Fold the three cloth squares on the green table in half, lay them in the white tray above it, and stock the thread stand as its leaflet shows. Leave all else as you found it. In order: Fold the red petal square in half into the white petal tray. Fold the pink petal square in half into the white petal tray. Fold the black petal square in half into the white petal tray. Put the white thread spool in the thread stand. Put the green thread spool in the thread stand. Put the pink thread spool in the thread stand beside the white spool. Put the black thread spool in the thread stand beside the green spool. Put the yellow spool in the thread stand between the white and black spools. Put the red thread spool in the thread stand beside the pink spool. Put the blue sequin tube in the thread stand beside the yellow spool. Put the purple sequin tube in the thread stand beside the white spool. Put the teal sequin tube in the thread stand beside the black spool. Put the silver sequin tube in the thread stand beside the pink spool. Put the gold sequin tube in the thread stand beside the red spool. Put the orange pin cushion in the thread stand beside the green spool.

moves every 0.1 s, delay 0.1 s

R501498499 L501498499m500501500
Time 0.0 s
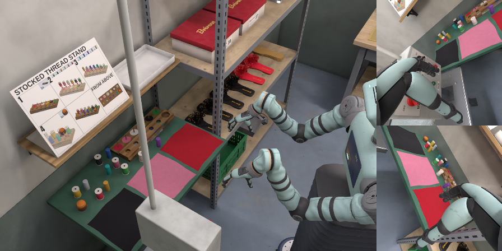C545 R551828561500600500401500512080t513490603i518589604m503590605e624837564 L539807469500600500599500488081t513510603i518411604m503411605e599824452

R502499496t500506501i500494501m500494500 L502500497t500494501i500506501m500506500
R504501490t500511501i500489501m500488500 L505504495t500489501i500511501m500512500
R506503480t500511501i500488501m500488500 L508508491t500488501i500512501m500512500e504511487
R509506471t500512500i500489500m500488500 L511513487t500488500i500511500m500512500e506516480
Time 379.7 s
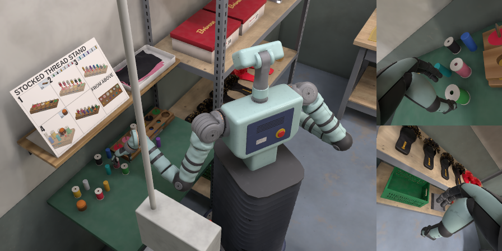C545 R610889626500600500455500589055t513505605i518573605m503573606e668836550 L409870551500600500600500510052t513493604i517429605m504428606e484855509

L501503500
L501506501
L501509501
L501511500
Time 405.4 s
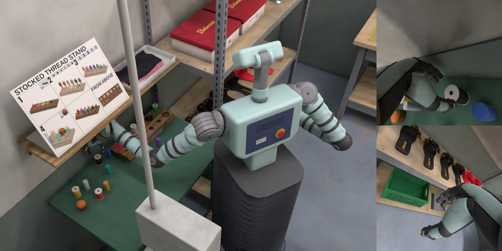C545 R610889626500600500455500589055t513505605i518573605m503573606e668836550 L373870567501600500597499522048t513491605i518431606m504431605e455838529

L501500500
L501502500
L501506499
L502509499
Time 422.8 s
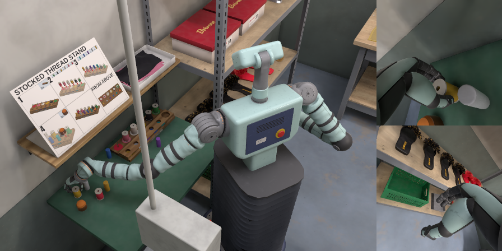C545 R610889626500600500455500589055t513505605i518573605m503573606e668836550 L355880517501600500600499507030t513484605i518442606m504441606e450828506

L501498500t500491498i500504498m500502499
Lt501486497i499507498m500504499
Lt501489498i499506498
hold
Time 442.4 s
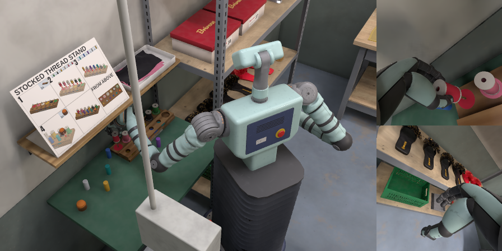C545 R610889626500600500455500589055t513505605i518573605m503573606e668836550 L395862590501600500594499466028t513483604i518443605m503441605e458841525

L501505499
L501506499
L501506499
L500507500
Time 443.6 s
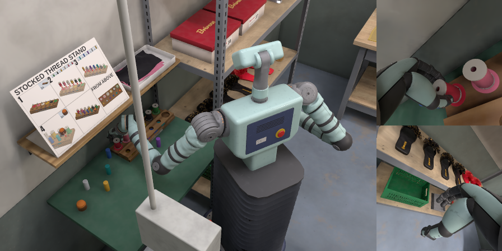C545 R610889626500600500455500589055t513505605i518573605m503573606e668836550 L395874590501600500594499466028t513483604i518443605m503441605e461843523

L501501499
hold
Lt501489498i499507498m500505498
Lt501488498i499508498
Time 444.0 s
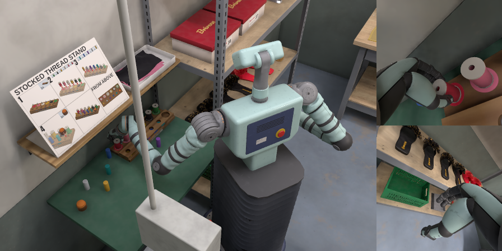C545 R610889626500600500455500589055t513505605i518573605m503573606e668836550 L395875590501600500594500466028t513482604i518442605m503441605e461844523

Lt501486498i499509498
Lt500490498i500507498m500504499
Lt500497500i500502500m500501500
Lt500501500i500499500m500499500
Lt500502500i500499500m500499500
Lt500502500i500498500m500498500
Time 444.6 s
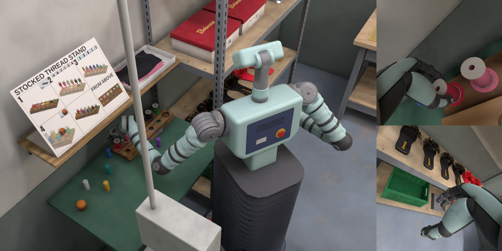C545 R610889626500600500455500589055t513505605i518573605m503573606e668836550 L395875590501600500594499466030t514484605i518441606m503440605e461844523

L500499500t500503500i500498500m500498500
L500499500t500505500i500493500m500494500
Lt499507500i500491500m500492500
Lt499505500
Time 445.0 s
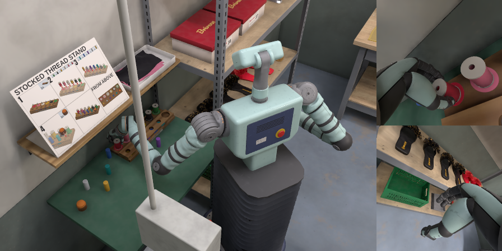C545 R610889626500600500455500589055t513505605i518573605m503573606e668836550 L395876590501600500594499466039t513487605i518436606m503436605e461844523

hold
hold
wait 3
L501495500
L501490500
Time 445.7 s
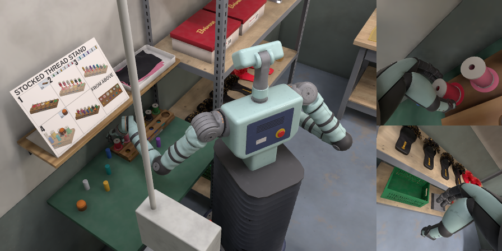C545 R610889626500600500455500589055t513505605i518573605m503573606e668836550 L395876590501600500594499466048t513491605i518431606m503431605e461844523

L500484499
L499480498t500496500i500503500m500502501
L497481494500499500500i500502500m501501500e494494497
L493485490500498500500t500491500i500505500m501502500
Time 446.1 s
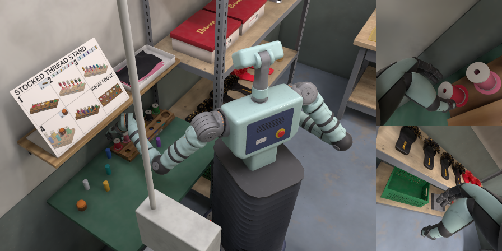C545 R610889626500600500455500589055t513505605i518573605m503573606e668836550 L395870590501600500594500466047t513491605i518431606m503431605e460843524

L488491484500497500500t500499500i500501500m500501500
L485497479500495500500t500494499i500505499m500503499
L485501479500495500500t500502500i500500499m500502500
L487503482499496500500i500499500m500501500
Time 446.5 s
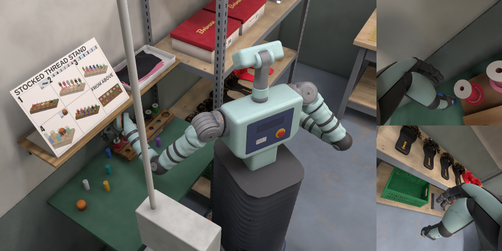C545 R610889626500600500455500589055t513505605i518573605m503573606e668836550 L390866583501600500596499471038t513485604i518435605m503433605e458840521

L491503487499497500500
L495502492500498501500
L498500496
hold
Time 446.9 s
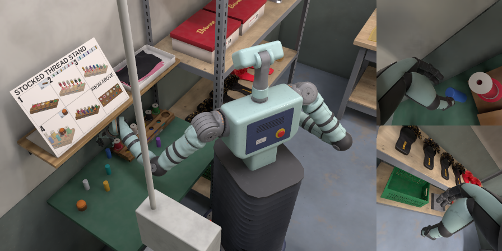C545 R610889626500600500455500589055t513505605i518573605m503573606e668836550 L385868578501600500597499475040t513487605i518434605m504434605e457840518

hold
hold
L500500500
L500502500
L501505500
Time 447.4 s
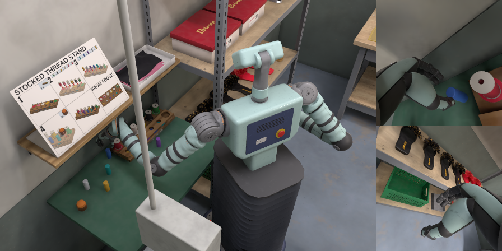C545 R610889626500600500455500589055t513505605i518573605m503573606e668836550 L385869577500600500597500475040t513487605i518434605m504434605e457840518

L501508500
L501511500
L501512500
L501511500
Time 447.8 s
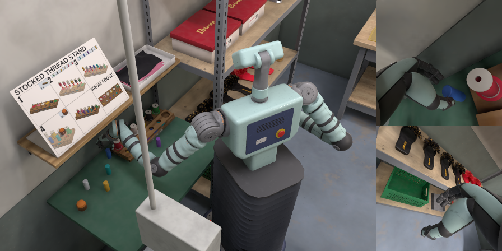C545 R610889626500600500455500589055t513505605i518573605m503573606e668836550 L385873577500600500597500475040t513487605i518434605m504434605e458840518

L501510500
L501507500
L500503500
L500500500
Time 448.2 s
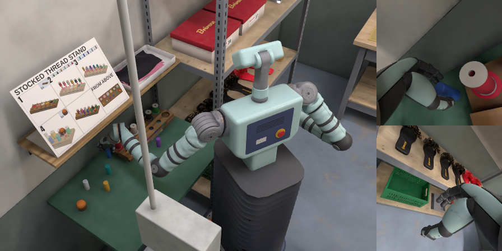C545 R610889626500600500455500589055t513505605i518573605m503573606e668836550 L385878577500600500597500475040t513487605i518434605m504434605e459841518

hold
hold
Lt500495500i500505500m500505500
hold
Lt500495500i500505500m500505500
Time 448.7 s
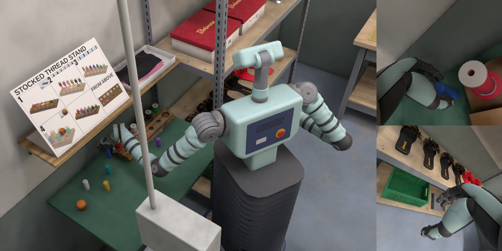C545 R610889626500600500455500589055t513505605i518573605m503573606e668836550 L385878577500600500597500475036t513485605i518436605m504437605e459841518

Lt500495500i500505500m500505500
Lt500496500i500505500m500505500
Lt500496500i500506500m500505500
Lt500495500i500506500m500505500
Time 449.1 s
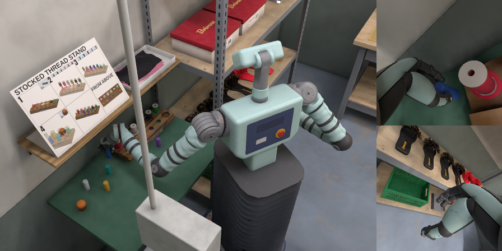C545 R610889626500600500455500589055t513505605i518573605m503573606e668836550 L385878577500600500597500475024t513480605i518443605m504443605e459841518

Lt500495500i500506500m500505500
Lt500500499i500506500m499500500
Lt500497499i500502499m500501499
Lt500492498i500503498m500502499
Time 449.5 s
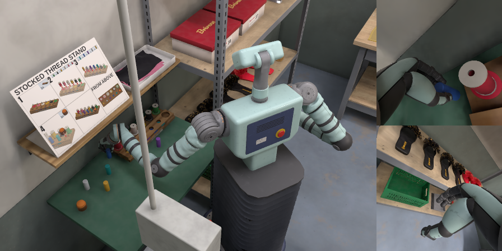C545 R610889626500600500455500589055t513505605i518573605m503573606e668836550 L385878577500600500597500475019t513479605i518448606m503445605e459841518

Lt501489498i500503498
Lt501491498i500504499
Lm500503499
hold
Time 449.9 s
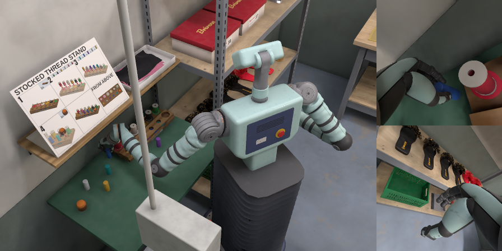C545 R610889626500600500455500589055t513505605i518573605m503573606e668836550 L385878577500600500597500475017t513476604i518447605m503445605e459841518

hold
L501495500
L501491500
L502485499
L504481498
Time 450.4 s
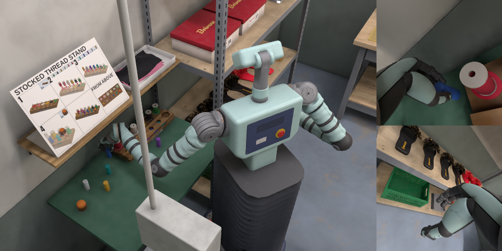C545 R610889626500600500455500589055t513505605i518573605m503573606e668836550 L385877578500600500597500475017t513476604i518447605m503445605e459841518

L510478496500501500500
L518477494500502499500
L526478493500503499500
L531480495500504500500t500492498i499506498m501504498
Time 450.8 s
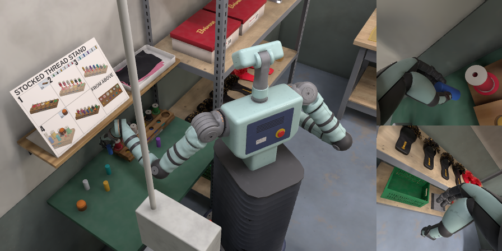C545 R610889626500600500455500589055t513505605i518573605m503573606e668836550 L389868576500600500597500474017t513476604i518447605m503445605e459841515

L532484504500504500500t500491498i499507498
L532490513500505500500t500490498
L531494522499506499500t501490497m500504499e505506506
L529497529499507499500
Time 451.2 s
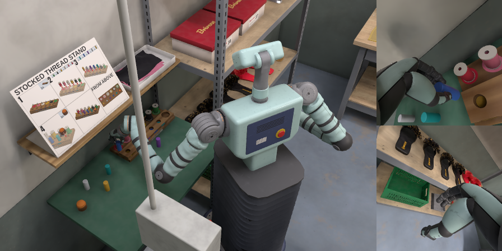C545 R610889626500600500455500589055t513505605i518573605m503573606e668836550 L403862577500600501595500468017t513477605i518448605m504446605e464845512

L528498531500507500500
L527498531501507500500
L526498532500506499500
L525499532500506499500
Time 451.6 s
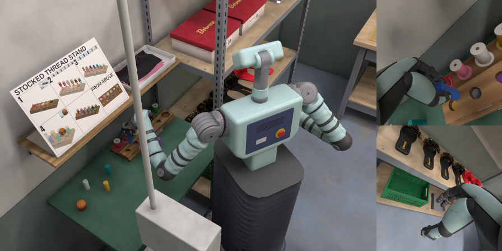C545 R610889626500600500455500589055t513505605i518573605m503573606e668836550 L415862590500600500591500458017t513476604i518448605m503446605e466847519

L523500532500507500500t500491498i500506498
L522500533501507500500t501490498
L522499533501506500500
L522499532500506500500
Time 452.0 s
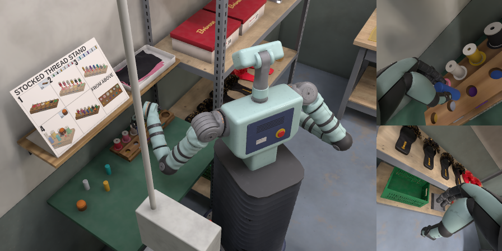C545 R610889626500600500455500589055t513505605i518573605m503573606e668836550 L426862604500600500586500449017t513477604i518448605m503446605e468849528

L521500530500506499500
L519500527501506500500
L515499520501505500500t500491498i499505499e500498512
L510498513t500493498i499504499m500503499e499498508
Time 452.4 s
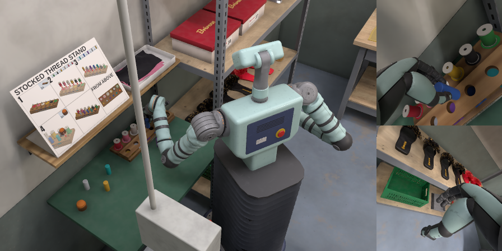C545 R610889626500600500455500589055t513505605i518573605m503573606e668836550 L435863618500600500581500442017t513476605i518448605m503446605e470849538

L504498505500501500500
hold
hold
hold
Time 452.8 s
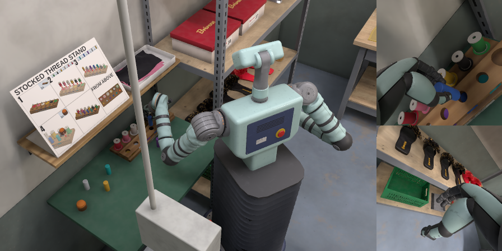C545 R610889626500600500455500589055t513505605i518573605m503573606e668836550 L438863621500600500580500440017t513477604i517448605m503446605e470848540

hold
L500500500
L500503500
L500507500
L501509500
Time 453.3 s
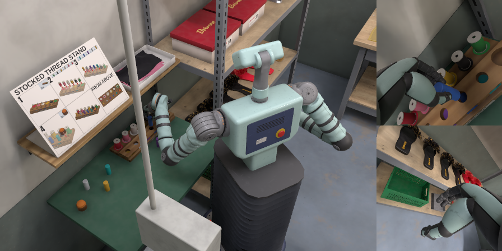C545 R610889626500600500455500589055t513505605i518573605m503573606e668836550 L438863621500600500580500440017t513477604i517448605m503446605e470848540

L501509500
L500509500
L500507500
L501505500
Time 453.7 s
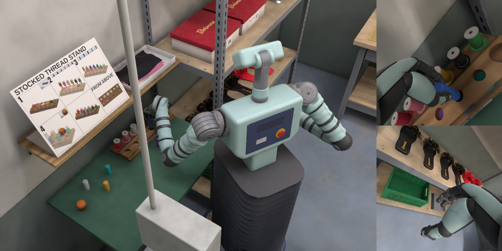C545 R610889626500600500455500589055t513505605i518573605m503573606e668836550 L438869621500600500580500440017t513477604i517448605m503446605e470849538

L501505499
L500505499
L500505499
L500505499
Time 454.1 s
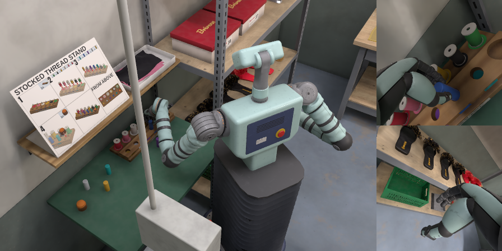C545 R610889626500600500455500589055t513505605i518573605m503573606e668836550 L438871622500600500580500440017t513477604i517448605m503446605e470849538

L500503499
L500501500
L501500500
hold
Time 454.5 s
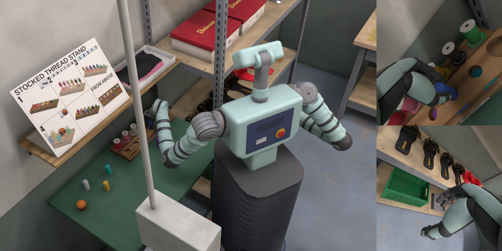C545 R610889626500600500455500589055t513505605i518573605m503573606e668836550 L438873622500600500580500440017t513477604i517448605m503446605e471849537

hold
L500499499
hold
hold
hold
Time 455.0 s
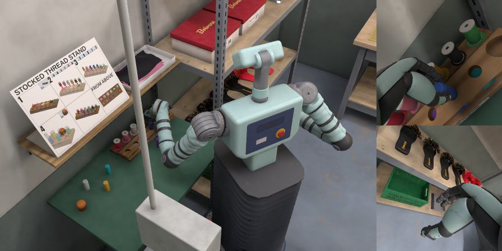C545 R610889626500600500455500589055t513505605i518573605m503573606e668836550 L438873622500600500580500440018t513477604i517448605m503446605e471849537

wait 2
Lt500496499i500502499m500502499
Lt500499500i500501500m500501500
L500499499t500501500i500499500m500499500
Lt500502500i500498500m500498500
Lt500502500i500497500m500497500
Lt500503500i500497500m500497500
Lt500507500i500490500m500493500
Lt500505500
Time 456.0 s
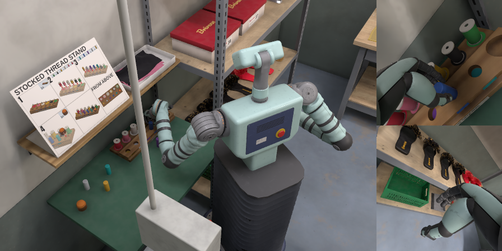C545 R610889626500600500455500589055t513505605i518573605m503573606e668836550 L438874621500600500580500440023t513480605i517445605m503443605e471850537

Li500494500
hold
hold
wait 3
L500495500
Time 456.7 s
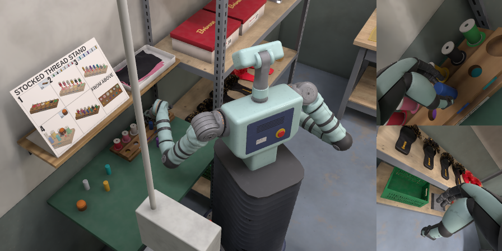C545 R610889626500600500455500589055t513505605i518573605m503573606e668836550 L438874621500600500580500440035t513485605i517437605m503437605e471850537

L500491499
L500486499
L501481498t500502500i500498500m500497500
L504481492
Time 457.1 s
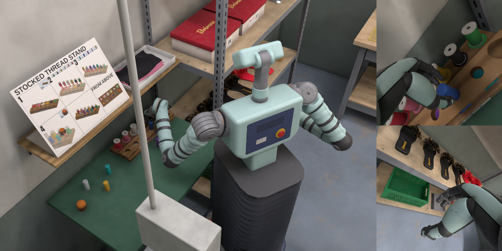C545 R610889626500600500455500589055t513505605i518573605m503573606e668836550 L438869621500600500580500440035t513485605i517437605m503437605e471849538

L508484484500499500500
L512490475500498500500e508507483
L515497469500498500500e511509475
L516501467500498500500e514509473
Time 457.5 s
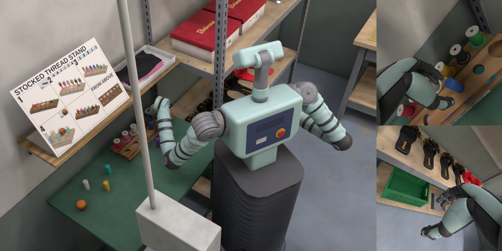C545 R610889626500600500455500589055t513505605i518573605m503573606e668836550 L441864615500600500581500441039t513486605i518435605m503434605e473851534

L515504469500498500500e514508473
L513506473e513505475
L512506477499499499500e512504478
L509505483499499499500
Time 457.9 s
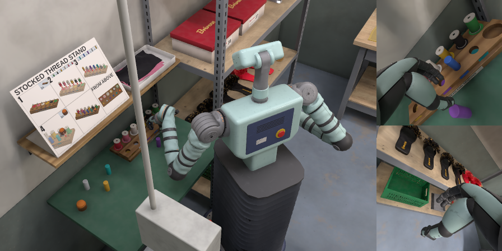C545 R610889626500600500455500589055t513505605i518573605m503573606e668836550 L447866602500600501582500443039t513487605i518435605m503434605e478854522

L505503489
L502501495500499500500
hold
hold
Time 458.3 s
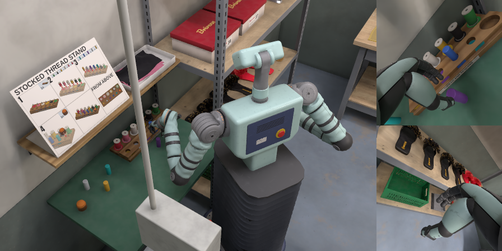C545 R610889626500600500455500589055t513505605i518573605m503573606e668836550 L449868596501600500583500444039t513487605i518435605m503434605e481855517

hold
hold
L500500499
L500502499
L500506499
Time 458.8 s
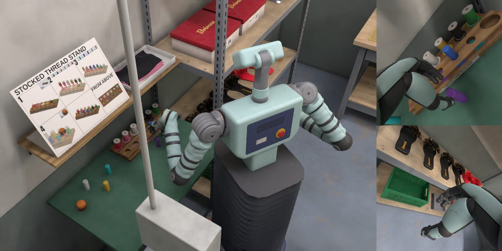C545 R610889626500600500455500589055t513505605i518573605m503573606e668836550 L449869596501600500583500444039t513487605i518435605m503434605e481855517

L500509499
L500512499
L500513499
L500512499
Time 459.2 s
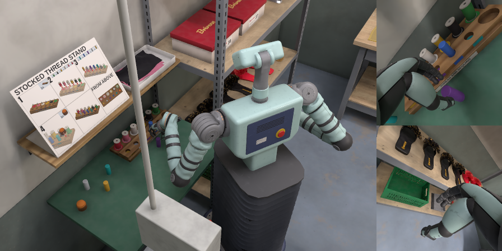C545 R610889626500600500455500589055t513505605i518573605m503573606e668836550 L449873596501600500583500444039t513487605i518435605m503434605e481855514

L500510499
L500507500
L500504500
hold
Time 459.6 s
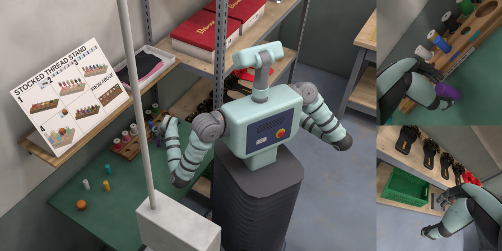C545 R610889626500600500455500589055t513505605i518573605m503573606e668836550 L449878596500600500583500444039t513487605i518435605m503434605e481855512

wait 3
Lt500496500i500503500m500503500
Lt500494500i500505500m500505500
Li500505500
Lt500495500i500505500m500505500
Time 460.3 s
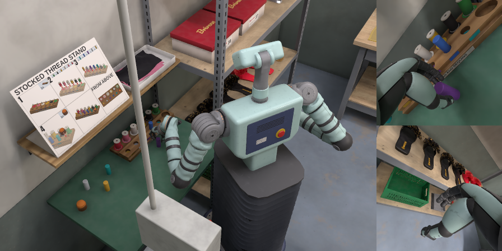C545 R610889626500600500455500589055t513505605i518573605m503573606e668836550 L449878596501600500583500444032t513483605i517438605m503437605e481855512

Lt500496500i500505500m500505500
Lt500496500i500506500m500505500
Lt500496500i500506500m500505500
Lt500495500i500506500m500505500
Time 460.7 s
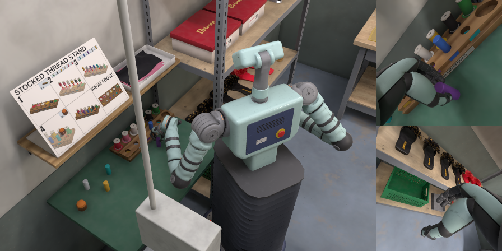C545 R610889626500600500455500589055t513505605i518573605m503573606e668836550 L449878596501600500583500444022t513478605i517445606m503443605e481855512

Lt500501500i500506500m500505500
Lt500497499i500502499m500500499
Lt500492498i500504498m501501499
Lt501487497i500505498
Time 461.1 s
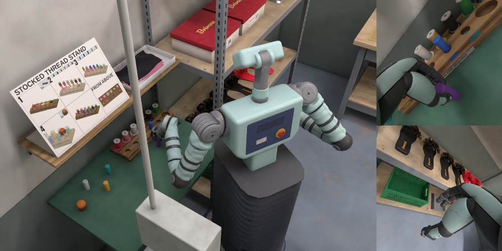C545 R610889626500600500455500589055t513505605i518573605m503573606e668836550 L449878596501600500583500444019t513478605i518448606m503446605e481855512

Lt501488497i500506498m500503499
Li500507498m500504499
Lm500505499
hold
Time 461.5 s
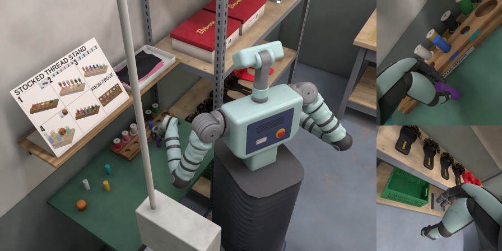C545 R610889626500600500455500589055t513505605i518573605m503573606e668836550 L449878596501600500583500444017t513476604i518448605m503445605e481855512

Li499507498
hold
hold
L500496500
L500492500
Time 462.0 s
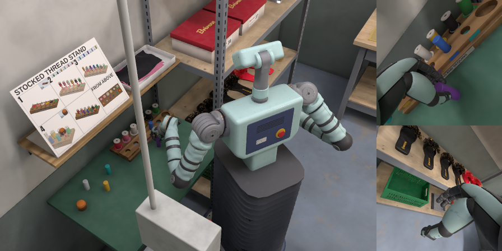C545 R610889626500600500455500589055t513505605i518573605m503573606e668836550 L449878596501600500583500444017t513476604i518448605m503445606e481855512

L500485500
L499480500e496499507
L495478502
L490479505
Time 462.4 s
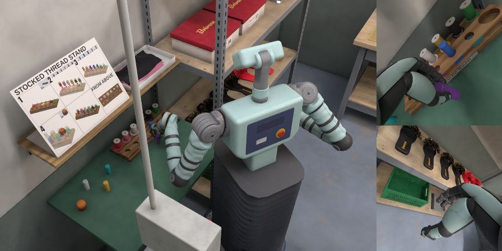C545 R610889626500600500455500589055t513505605i518573605m503573606e668836550 L449871596501600500583500444017t513476604i518448605m503445606e481855514

L483481509500499500500
L478483513
L475487514500499500500
L474492514
